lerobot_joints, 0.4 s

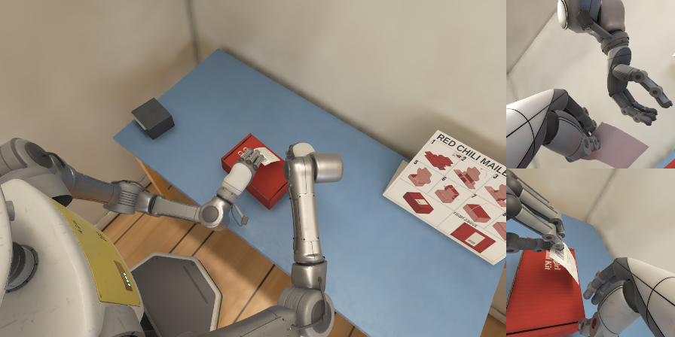R joints 52 26 -42 93 62 -72 -6, 683 -9 963, -2 1 -100, 43 90 1, 30, tips 15 27 134, 25 74 135, 7 74 135, -11 74 131. L joints 13 8 -48 96 -85 -72 75, 598 78 994, 81 42 -41, -44 -2 -90, 0, tips 18 -45 134, 25 -58 135, 7 -57 136, -11 -55 130. Torso joints 782. Base. Camera 282 -260 1828, 30 34 -89, 79 -61 3
{"right_j1.pos": 51.8, "right_j2.pos": 26.0, "right_j3.pos": -41.7, "right_j4.pos": 92.6, "right_j5.pos": 61.5, "right_j6.pos": -72.2, "right_j7.pos": -6.5, "right_grip.pos": 29, "right_thumb_x.pos": 14.7, "right_thumb_y.pos": 27.4, "right_thumb_z.pos": 134.2, "right_index_x.pos": 25.1, "right_index_y.pos": 73.5, "right_index_z.pos": 135.4, "right_middle_x.pos": 6.6, "right_middle_y.pos": 73.9, "right_middle_z.pos": 135.3, "right_ring_x.pos": -11.4, "right_ring_y.pos": 74.4, "right_ring_z.pos": 131.3, "left_j1.pos": 13.4, "left_j2.pos": 7.7, "left_j3.pos": -47.6, "left_j4.pos": 96.2, "left_j5.pos": -85.2, "left_j6.pos": -72.1, "left_j7.pos": 75.1, "left_grip.pos": 0, "left_thumb_x.pos": 17.7, "left_thumb_y.pos": -45.3, "left_thumb_z.pos": 133.7, "left_index_x.pos": 24.8, "left_index_y.pos": -57.7, "left_index_z.pos": 135.0, "left_middle_x.pos": 6.6, "left_middle_y.pos": -57.3, "left_middle_z.pos": 135.7, "left_ring_x.pos": -11.2, "left_ring_y.pos": -55.1, "left_ring_z.pos": 130.2, "t1.pos": 781.7, "forward.pos": 0.0, "left.pos": 0.0, "turn_left.pos": 0.0}

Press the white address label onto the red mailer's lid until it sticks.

{"right_j1.pos": 57.3, "right_j2.pos": 23.8, "right_j3.pos": -42.1, "right_j4.pos": 81.1, "right_j5.pos": 76.1, "right_j6.pos": -74.9, "right_j7.pos": -29.0, "right_grip.pos": 30, "right_thumb_x.pos": 14.6, "right_thumb_y.pos": 27.2, "right_thumb_z.pos": 134.2, "right_index_x.pos": 25.1, "right_index_y.pos": 73.7, "right_index_z.pos": 135.5, "right_middle_x.pos": 6.6, "right_middle_y.pos": 74.2, "right_middle_z.pos": 135.6, "right_ring_x.pos": -11.5, "right_ring_y.pos": 74.9, "right_ring_z.pos": 131.4, "left_j1.pos": 13.9, "left_j2.pos": 6.6, "left_j3.pos": -48.9, "left_j4.pos": 86.7, "left_j5.pos": -90.1, "left_j6.pos": -74.1, "left_j7.pos": 83.8, "left_grip.pos": 0, "left_thumb_x.pos": 12.7, "left_thumb_y.pos": -56.3, "left_thumb_z.pos": 129.7, "left_index_x.pos": 23.7, "left_index_y.pos": -51.4, "left_index_z.pos": 132.3, "left_middle_x.pos": 6.6, "left_middle_y.pos": -54.0, "left_middle_z.pos": 133.9, "left_ring_x.pos": -11.2, "left_ring_y.pos": -54.5, "left_ring_z.pos": 129.9, "t1.pos": 781.8, "forward.pos": 0.2, "left.pos": -0.1, "turn_left.pos": 0.0}
